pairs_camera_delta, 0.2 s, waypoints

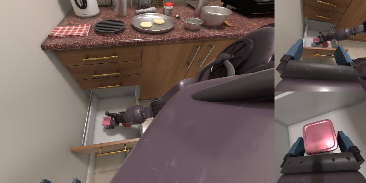R -240 258 818, -79 34 51, 2 -81 58, 94. L -254 308 316, -1 -59 81, 100 -4 -2, 94. Camera 911, 0 -58 -81

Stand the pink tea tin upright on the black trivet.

R: position x=+0 y=+2 z=+3 rotation rx=+0.1 ry=+0.2 rz=+0.0
